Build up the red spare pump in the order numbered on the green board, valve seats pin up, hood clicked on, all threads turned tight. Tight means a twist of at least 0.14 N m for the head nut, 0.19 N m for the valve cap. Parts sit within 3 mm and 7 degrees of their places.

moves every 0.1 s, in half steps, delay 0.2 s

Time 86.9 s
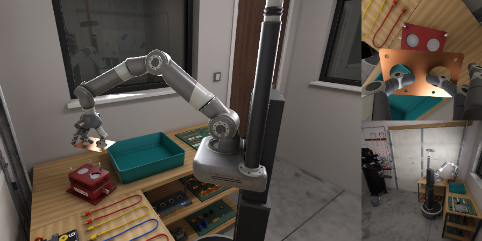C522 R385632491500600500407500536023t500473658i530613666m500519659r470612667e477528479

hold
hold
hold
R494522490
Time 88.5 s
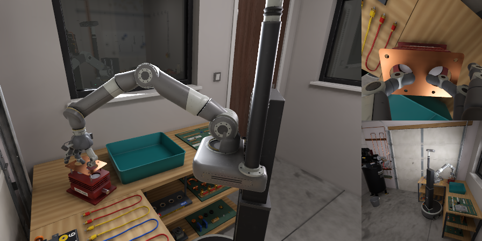C522 R378654475502600498411502546023t500473658i530613666m500519659r470612667e466541474

R500500500
R500504500
R500508500
R500512500
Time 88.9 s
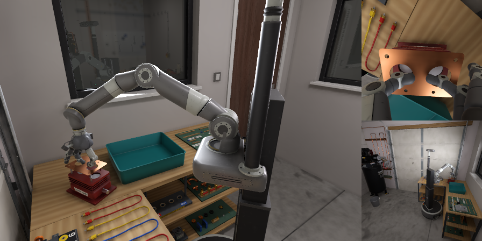C522 R378654475502600498411502546023t500473658i530613666m500519659r470612667e466541474

R500518500
R501530499t500502499m500499501
R503546500
R503562500m500497501
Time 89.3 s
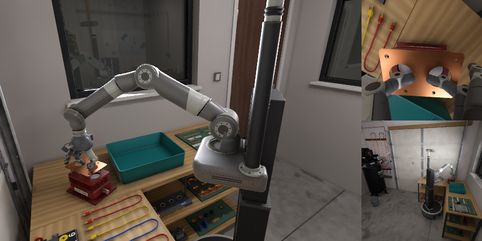C522 R378655475501600499411502546023t500473656i530613666m500520658r470612667e465542474

R504572502
R506578500
R506578500
hold
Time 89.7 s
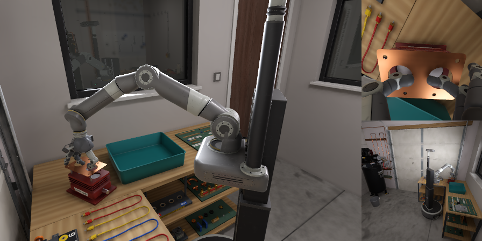C522 R377657475500600498411500546026t500472651i530613666m500521653r470612667e464543474

R491506502499500499500
hold
hold
hold
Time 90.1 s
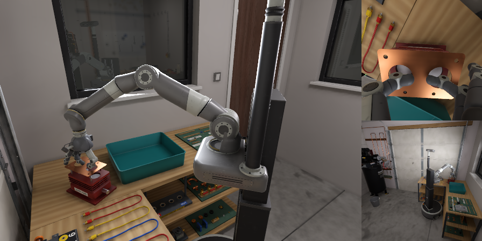C522 R376656476500600498411501546024t500471655i530613666m500519657r470612667e465543474

hold
R501516499
hold
R501512499
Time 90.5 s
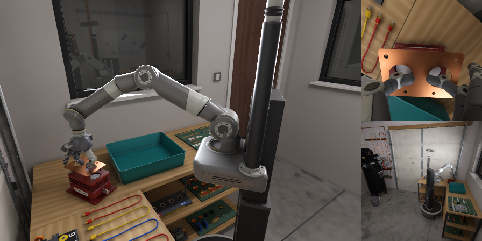C522 R376656476500600498411500546024t500472656i530613666m500520658r470612667e465543474

hold
R501510499
R503508500
R503506500
R501506499500500500500
R501504499
R503500500
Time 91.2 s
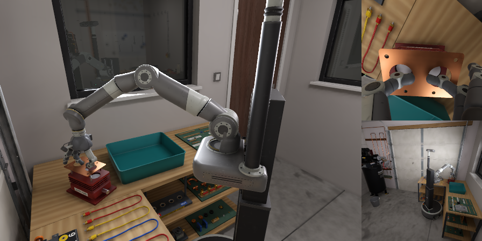C522 R376655476500600498411501546024t500473657i530613666m500520659r470612667e465542474

R507496502
R513494502
R515496502
R511496501
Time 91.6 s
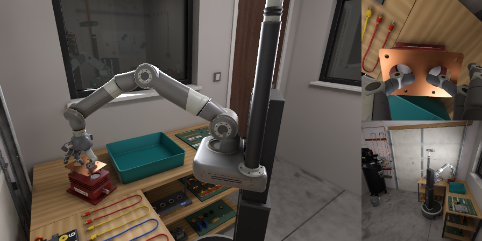C522 R377655476500600499411501546023t500473657i530613666m500520659r470612667e465541474

R506498500
hold
hold
hold
R500496500503502500500
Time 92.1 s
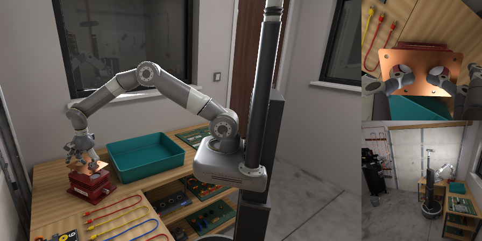C522 R379655476500600498411501546023t500473657i530613666m500520660r470612667e467539475

R499496501
R500498500503500500500
R501504501
R500508500
R500510500
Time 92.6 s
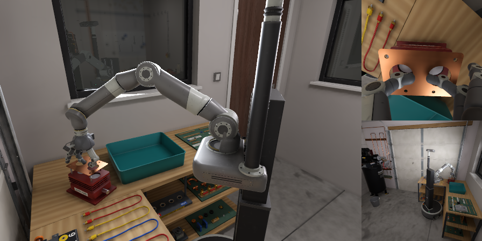C522 R379654476500600500412500547023t500473657i530613666m500520660r470612667e467539474

R500506500
hold
hold
hold
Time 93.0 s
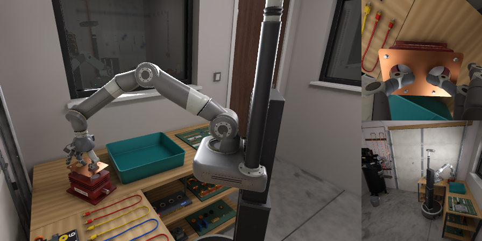C522 R379657476500600500412500547023t500473657i530613666m500520660r470612667e466540474

R500514500
R500528500
R500536500m500497497
R500534500
R501526501501500501500
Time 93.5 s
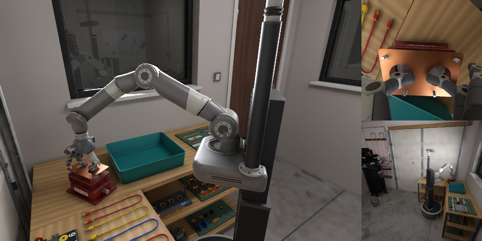C522 R379660476500600500412500547023t500473657i530613666m500520660r470612667e465542474

R500518500
hold
R500502500
hold
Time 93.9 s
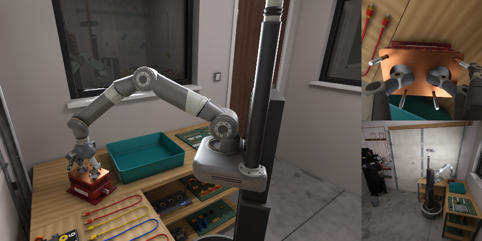C522 R379666476499600501412499547024t500473657i530613666m500520659r470612667e463545474

hold
R501502501t500501500m500498499r500503498
Rt500499500m500499500r500501500
Rt500498500m500502500
Rt500497500m500503500
Rt500495500m500505500
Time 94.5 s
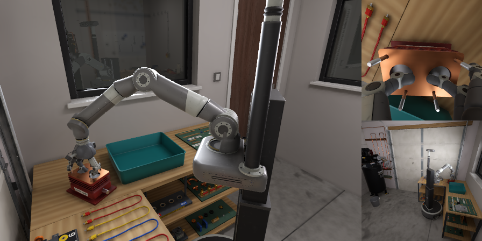C522 R379666476499600501411499547024t500473657i530613666m500520659r470613667e463545474

Rt500491501i500503498m500511501r500502498
Rt500491502i500507495r500507494
Ri500508493r500509493
Rt500499501i500507494r500509493
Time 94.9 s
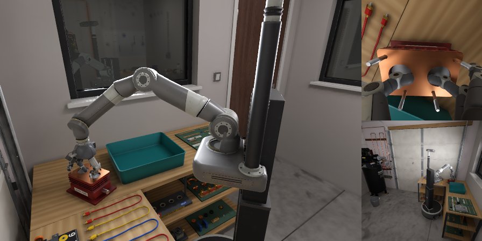C522 R379667476499600501412499547032t500469656i530614665m500525659r470613666e463545474

Rt500502500i500505496
R500480500r500503498
R500448500i500501499
R500424500r500501499
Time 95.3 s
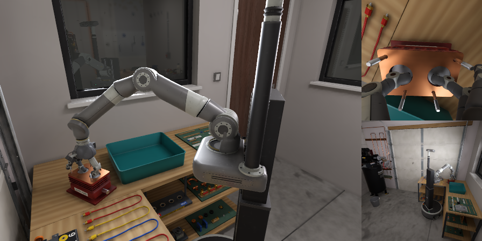C522 R379667476499600501412499547043t500464658i530623658m500531660r470623659e463545474

R500418500i500501499
R500428500i500504496
R500446500r500502498
R500466500
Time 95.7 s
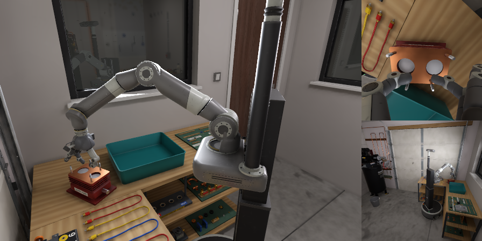C522 R379652476499600501412498547042t500466658i530621660m500531660r470623659e467537473

hold
Ri500503497r500503497
hold
Ri500503497
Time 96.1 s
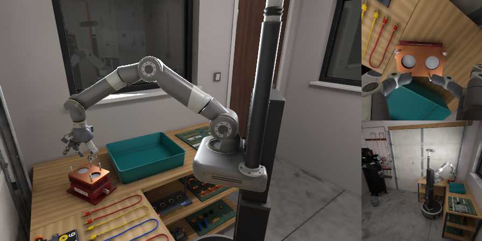C522 R379644476499600501412499547042t500466658i530622659m500531660r470623659e470534472

B495500495
B483500481
B469501463
R507494505i500503497 B461502452
